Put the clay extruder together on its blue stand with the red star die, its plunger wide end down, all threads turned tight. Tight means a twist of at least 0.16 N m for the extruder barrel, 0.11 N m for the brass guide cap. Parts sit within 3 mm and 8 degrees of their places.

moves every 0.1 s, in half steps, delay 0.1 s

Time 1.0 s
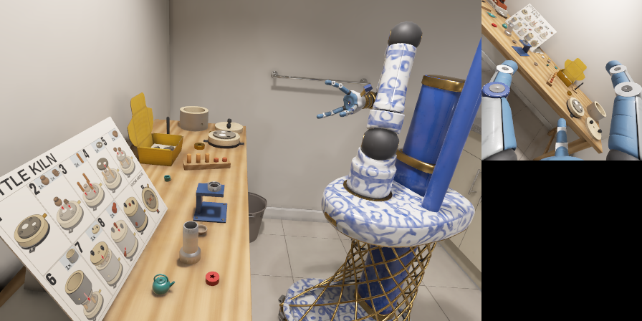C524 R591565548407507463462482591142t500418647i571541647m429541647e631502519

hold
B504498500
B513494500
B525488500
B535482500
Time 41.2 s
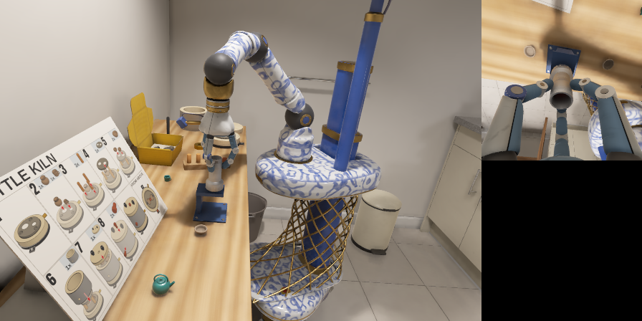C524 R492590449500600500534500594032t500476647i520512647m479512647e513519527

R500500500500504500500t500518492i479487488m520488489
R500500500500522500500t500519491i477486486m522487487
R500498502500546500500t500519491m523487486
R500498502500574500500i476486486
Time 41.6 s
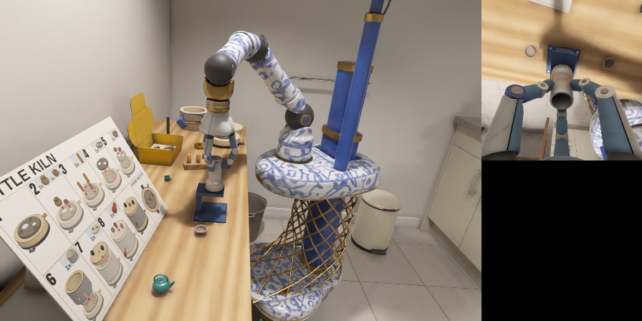C524 R492590449500600500540500592028t500478646i519511646m481512646e514519527

R500498500500596500500t500520490i475486485m522486486
R500498500500608500500t500521490i473485484m524484485
R500498500500610498500t500524488i470484481m526483482
R500498502500610498500t500526486i468482477m529481479
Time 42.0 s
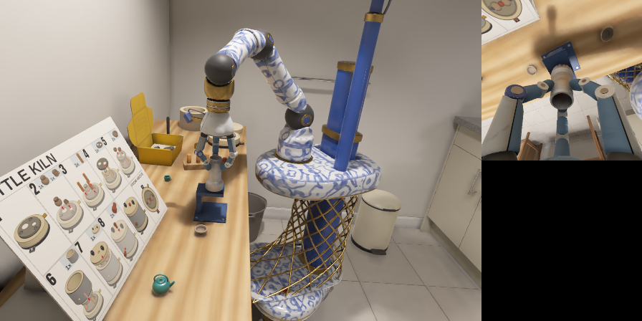C524 R492590449500600500587500550028t500478646i519511646m482512646e518516526

R500498500502612498500
R500498500502612500500i468482477
R500498500500610500500
R500498502500610500500
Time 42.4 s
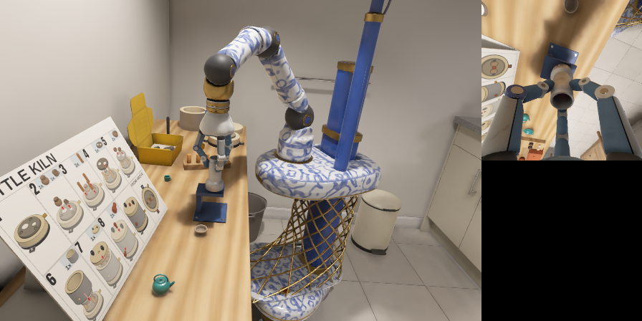C524 R492590449500600500596500471027t500479646i519511646m482512646e523514523

R500498500500610498500
R500498500500610498500
R500498500500612498500
R500498500502612500500
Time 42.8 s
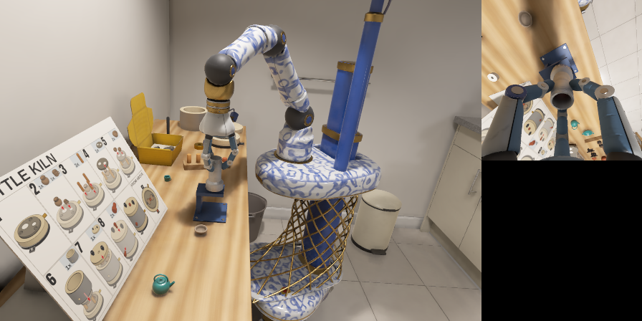C524 R492590449500600499546499411027t500479646i519511646m482512646e527512521

R500498500502610500500
R500498500500610500500
R500498500498610500500i467483477m529480479
R500498500500612498500
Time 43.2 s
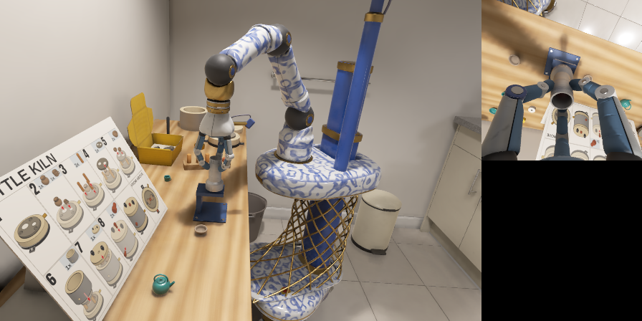C524 R492590449500600500467500405027t500479646i519511646m482512646e531511519

R498498500500610498500
R498498500500610500500
R500498500500610500500
R498498500500612500500
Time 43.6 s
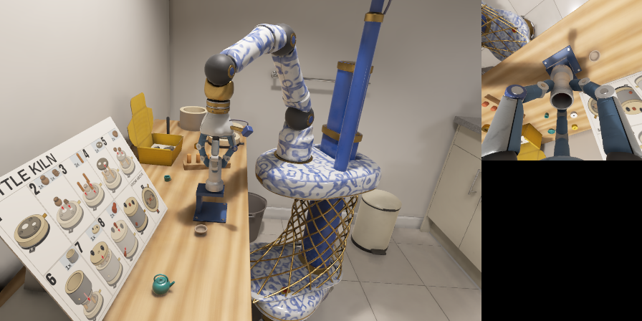C524 R492590449500600500409500458027t500479646i519511646m481511646e534511517

R498498500500612500500
R498498500500610500500
R498498500500610500500
R498498500500610500500
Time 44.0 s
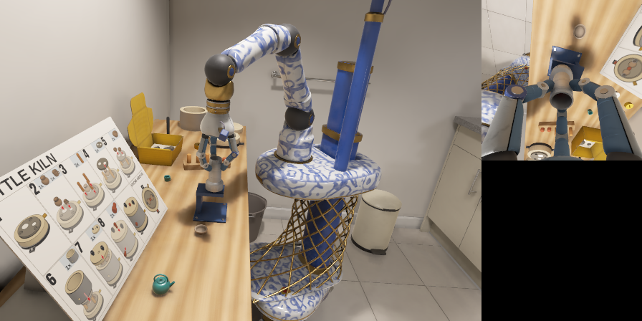C524 R492590449501600500407501537027t500478646i519511646m481511646e537511514

R498498500500608500500
R500498500500592500500
R500498502500572500500
R498498502500560500500
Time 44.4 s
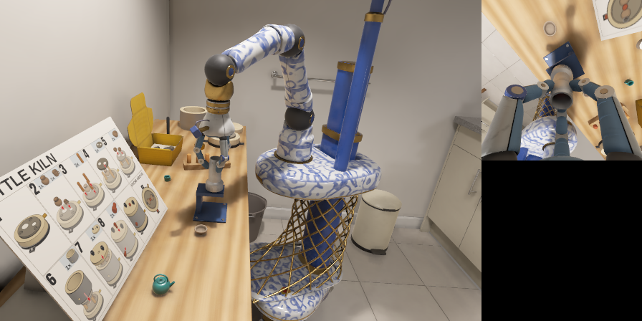C524 R492590449501600500458500591027t500479646i518511646m481511646e540511512

R498498500500556500500
R498498500500556500500e502502500
R500498500500556500500
R500498500500558500500
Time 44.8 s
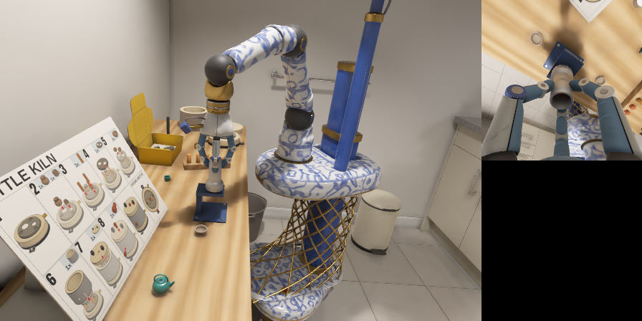C524 R492590449501600499499501600027t500479646i518511646m481511646e541511512

R498498500500558500500
R498498502500558500500i466486477m526476478
R498498502500556500500
R498498500500536500500i465488477m525475478
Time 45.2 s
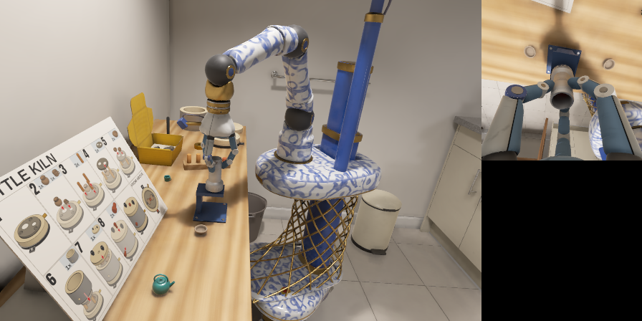C524 R492590449500600499535500594027t500479646i521507646m484515645e542511511

R500498500502514500500t500524487i468488480m525477480
Rt500518491i476491487m520481486
R502498500500500500500t500520489i474489484m524480483
Rt500523488i472486482m528479480
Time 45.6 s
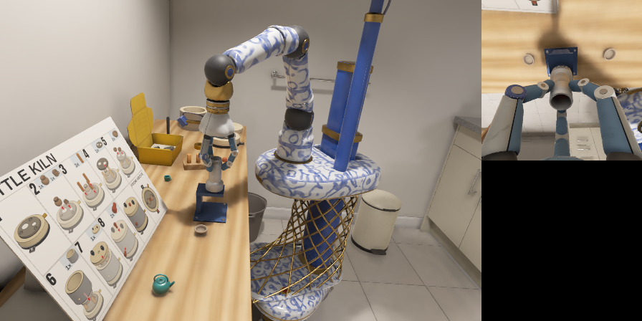C524 R492590449500600500555500584027t500479646i517511646m480511646e543511510

Rt500526486i469485479m531478477
Rt500521489i475487484m526482483
Rt500508497i490495495m510492495
Rt500499500i501500500m499500500
R502498500500498500500t500499500i501501500m499500500
Rt500498500i501501500m499500500
Rt500498500i501501500m498501500
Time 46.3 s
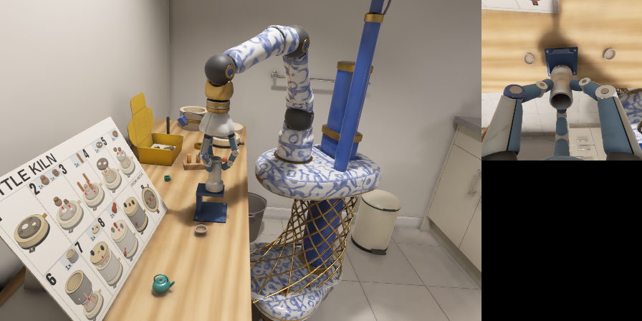C524 R492590449500600500554500584031t500476646i519512646m478512646e543511510

R500500500500496500500t500495500i504503500m496502500
R500500500500478500500t500495500i506503500
R500500500500456500500
R500498500500434500500m499501500
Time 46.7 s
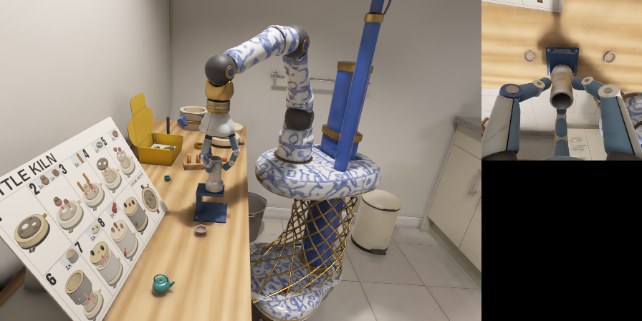C524 R492590449500600500544500590041t500471646i524514646m475514646e543511510

R498498500500418502500
R500500500500412502500
R500500502500412500500t500502500i498499500m502499500
R500500500500412500500t500504500i496498500m504498500
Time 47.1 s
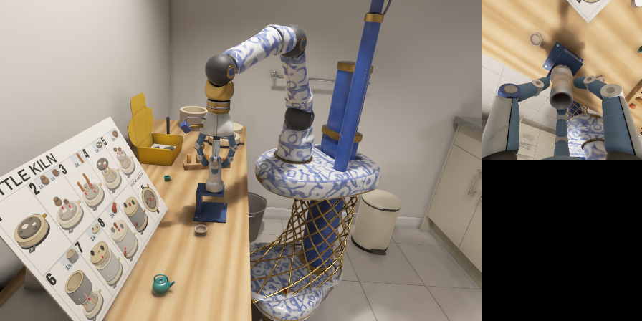C524 R492590449500600500487500599043t500470646i526515646m474515646e541511512

R500500500500412500500
R500500500500422500500t500504500i496498500m504498500
R500498500500438500500t500504500i496498500m504498500
R500498500500462500500t500502500i496498500m504498500
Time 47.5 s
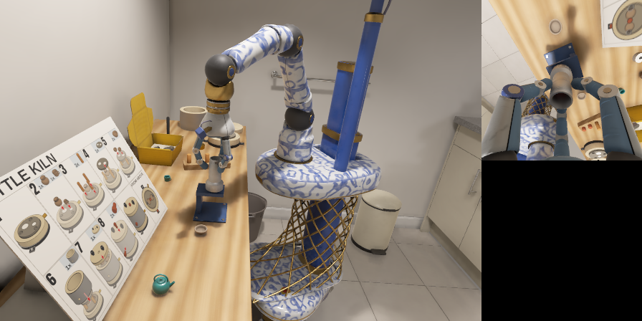C524 R492590449500600500438500579035t500474646i523513646m478513646e538511513

Rt500499500i496498500m500501500
Ri499499500
Rt500510497i489493495m512493495
R500500502500504500500t500518493i481488489m521488489
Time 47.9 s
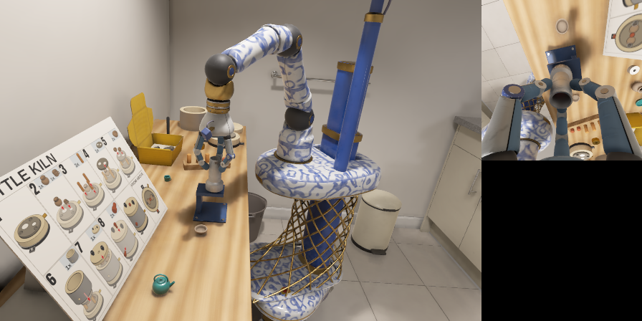C524 R492590449500600500426500567033t500474647i520512647m479513647e538511514

R500500502500522500500t500515494i483490491m518489491
R500500500500544500500t500517493i480489489m520488489
R500500500500570500500t500519491i476488486m522485487
R500500500500586500500m521485487
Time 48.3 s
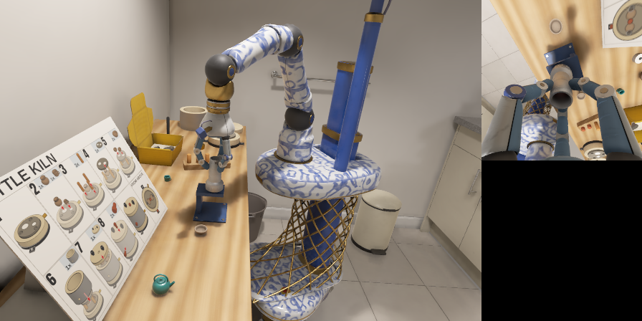C524 R492590449500600500442500582028t500477646i519510646m482512646e538511513

R500500500500582500500
R500500500500568500500i475489486
R498500500500560500500t500521489i471488483m523482484
R498500500500558500500t500524488i467488480m524478482
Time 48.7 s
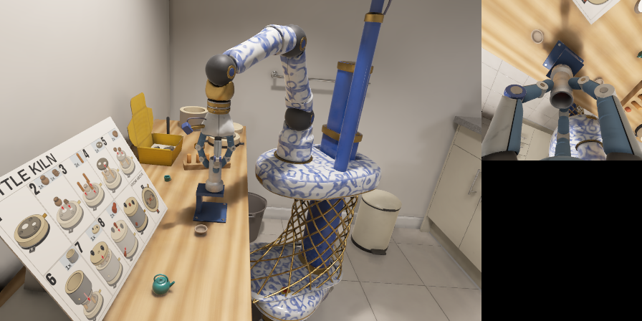C524 R492590449500600500488500599028t500477646i521508646m484514646e541511512

R500498500500544500500t500526485i465489477m526475478
R500498500500530500500t500526486i465492478m525472478
R500498500500522500500i464495478m523470478
R500498500500520500500m522468478
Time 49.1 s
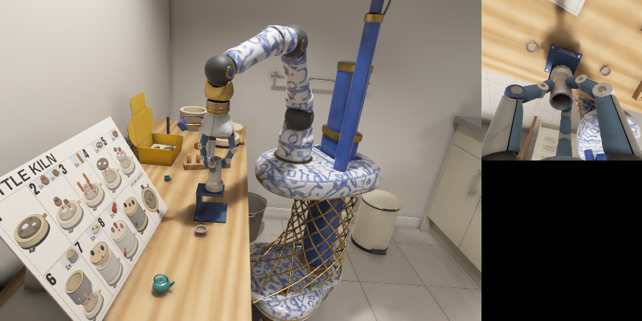C524 R492590449500600500522500598027t500479645i520503645m487518645e542511511

R500498500500520500500i463497478m522467477
R500500500500496500500
Rt501525486i463499478m521465477
hold
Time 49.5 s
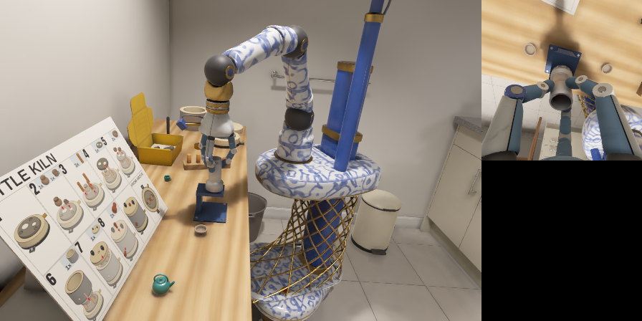C524 R492590449500600500525500597027t500479645i519504645m486518645e542511511

Rt501525486i463499479m521464477
hold
R502498500t501517492i474499488m520476484
Rt500504498i494499498m504494498
R502496500t500499500i501500500m500501500
Rt500499500m499500500
Rt500498500i500502500m498500500
Rt500498500i500502500m497500500
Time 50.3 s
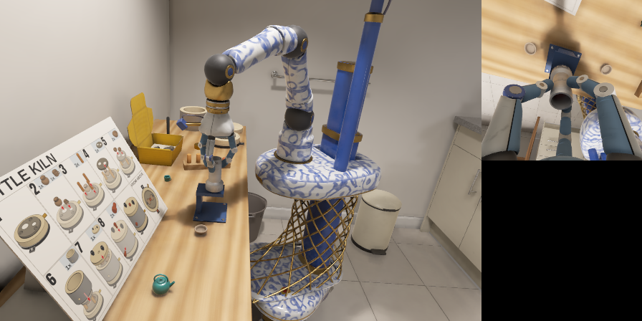C524 R492590449500600500525500597032t500476646i522505646m484520646e542511511

Rt500495500i504506500m493500500
Rt500495500i505508500m492498500
Ri504508500m493497500
R500498500t500498501i502505501m496497501
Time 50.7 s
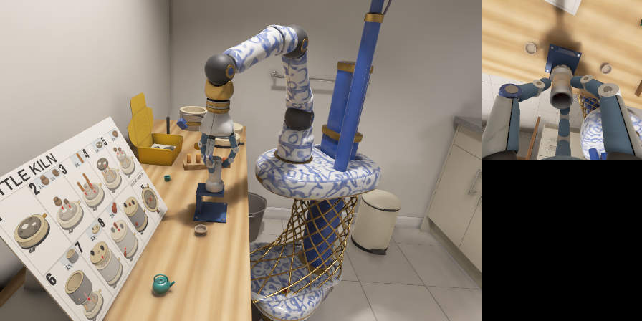C524 R492590449500600500525500597039t500472646i525510646m479519646e542511511

R500482500m498498501
R500462500
R498454502497496503500i499500500m500499500
R497458505493494506500t500503500i498499500m502498500
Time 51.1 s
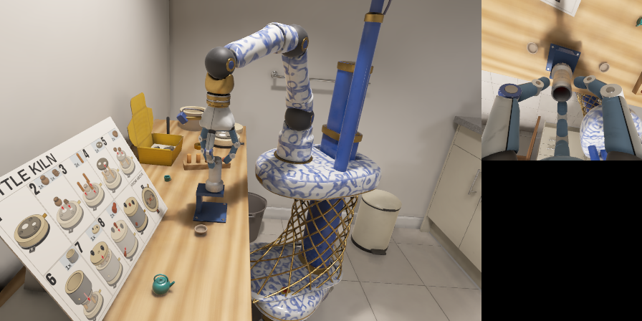C524 R492586449500600500525500597045t500470647i527515647m474516647e542511511

R491462514488488513500t500506500i495498500m504497500
R479464527486480519500m504497500
R464468542484476522500t500506500i495497500m504497500
R449474556485474524500i495497500m504497500
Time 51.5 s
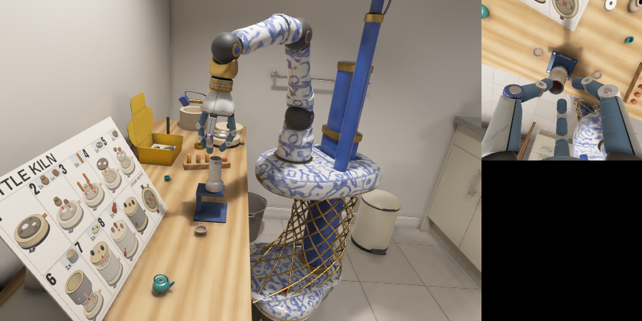C524 R489577453490599490513511599035t500475647i523513647m478513647e546506519

R437488567489472525500t500504498i495497498m505497498
R432504572495470526500t500501500i498499500m502499500
R428518575503470524500
R425526579509468521500
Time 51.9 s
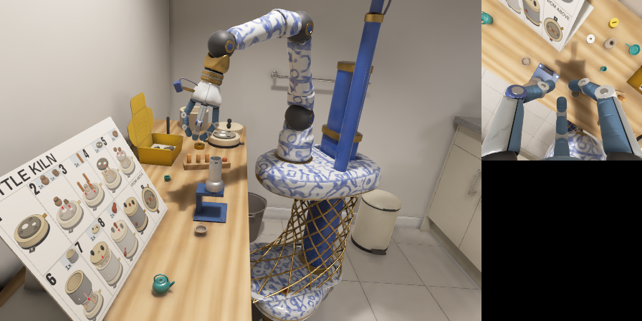C524 R477575464478596480493518598026t500479646i518511646m482511646e548501531

R426524583512468520500
R429522587514468519500
R436518591516468517500
R441518597518468517500
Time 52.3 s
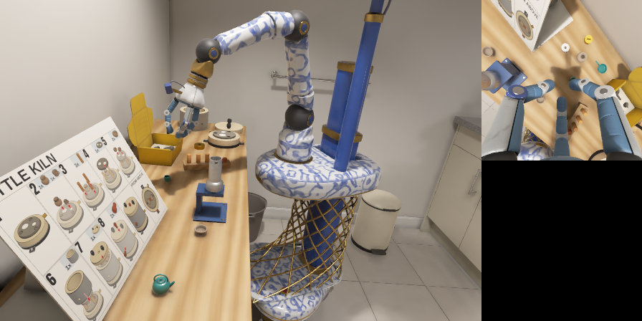C524 R459581484468593481465507593028t500479647i519511647m481511647e546500535

R446518600519468514500
R450516599519468514500
R454514602521468514500
R459510605523470513500
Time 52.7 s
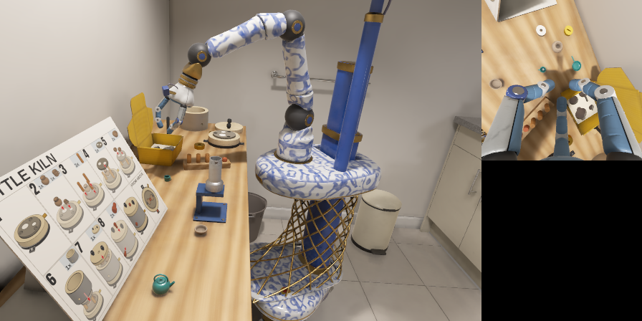C524 R447585505462592485444490582028t500479647i519511647m481511647e543500539

R465508606523470511500
R470506607524470509500
R474504610526470507500
R479504611526468507500
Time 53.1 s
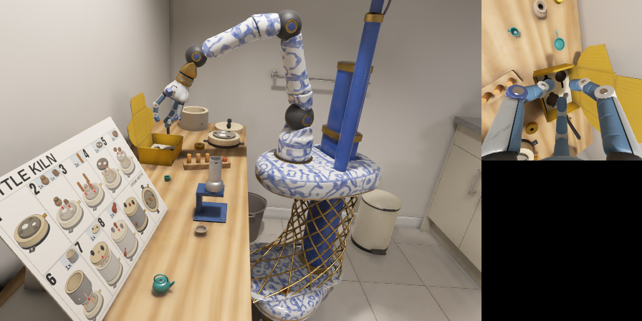C524 R440586527458590491429473565028t500479647i519511647m481511647e541500544

R481502610525468503500
R485500612524468499500
R486500607523470493500
R486498605522470489500
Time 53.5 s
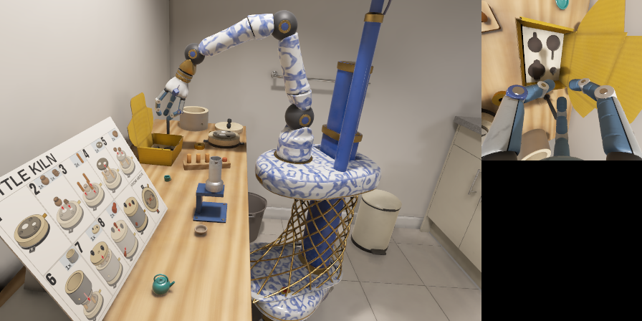C524 R436587551458591497417463541028t500479647i519511647m481511647e538500548

R486500597519470482500
R487502591513472477500
R488504578510474471500
R488506568508476470500
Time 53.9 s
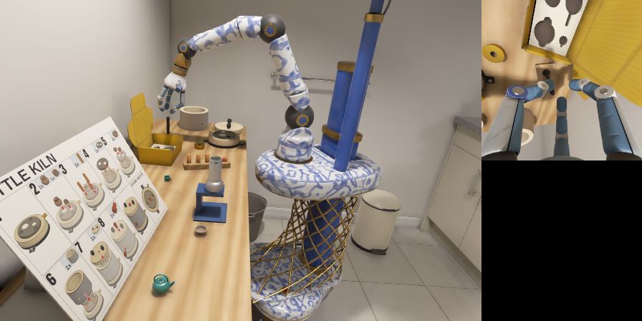C524 R434587569469595500407470520028t500479647i519511647m481511647e529504553

R489510552505478468500
R490514539502482469500
R494516522501486475500
R498514511501490484500
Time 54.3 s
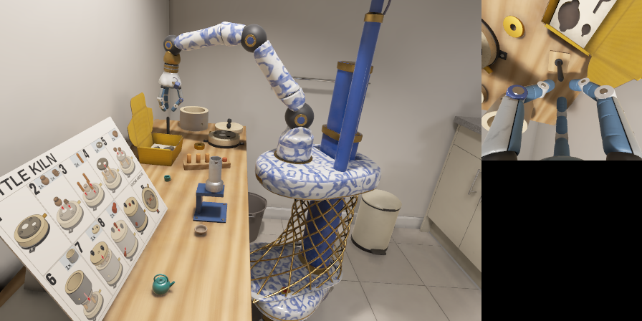C524 R432589581494600500400494503028t500479647i519511647m481511647e514513558

R500508502500494492500
hold
hold
hold
R499516494
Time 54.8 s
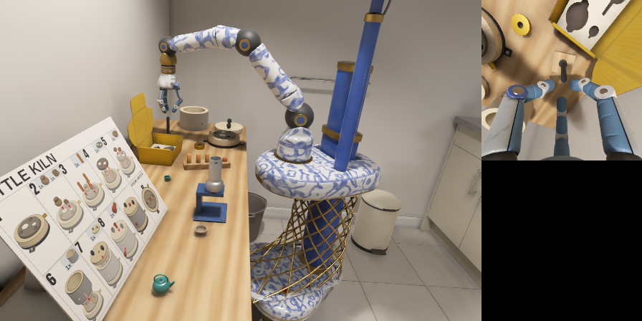C524 R432591582500600500400500499028t500479647i519511647m481511647e509517559

R497534488
R498546490
R499548496t500503500i497498500m503498500
R500540500t500502499i498498499m502499499
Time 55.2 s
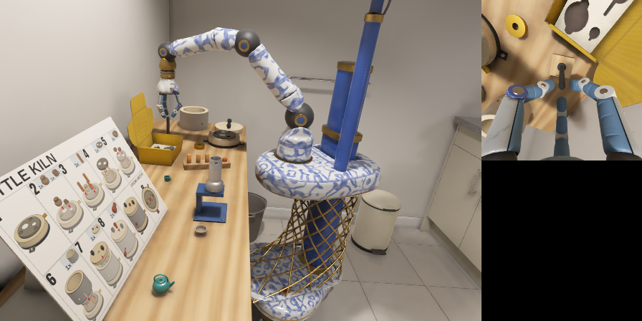C524 R432597580500600500400500499028t500479647i519511647m481511647e508518559

R500528500t500506498i492495497m508495497
Rt500501500i499500500m501499500
R500502500t500505499i494497498m506497498
Rt500500501i501501501m499501501
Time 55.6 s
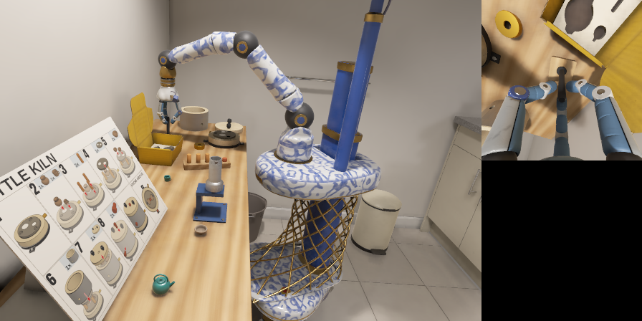C524 R432603580500600500400500499017t500483646i514508645m486508645e507519559

R500500500t500503501i498498501m503499501
Rt500503501i498499501
Rt500504500m503498501
Rt500505500i496498500m504497500
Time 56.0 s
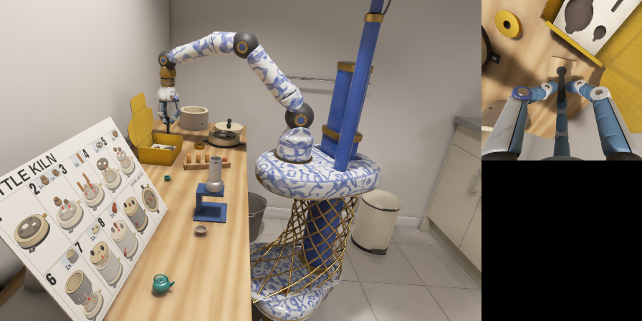C524 R432603580500600500400500499014t500485647i513507646m487508647e507519559

Rt500503500i496498500m505497500
Rt500503498i496498498m505497497
Rt500508495i490494493m511494493
Rt500513492i484491489m516491488
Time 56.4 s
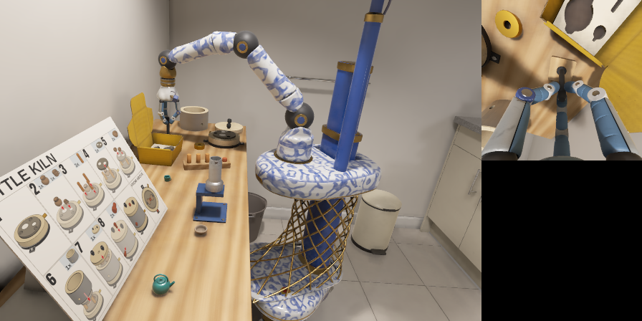C524 R432603580500600500400500499010t500487647i511507647m489507648e507519559

Rm516491490
Rt500512494
Rm515491491
hold
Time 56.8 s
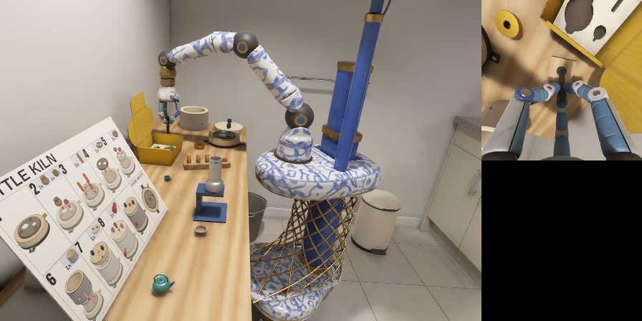C524 R432603580500600500400500499007t500489646i510506646m490506646e507519559

hold
R500482500
R500466500
R502464498502496508500
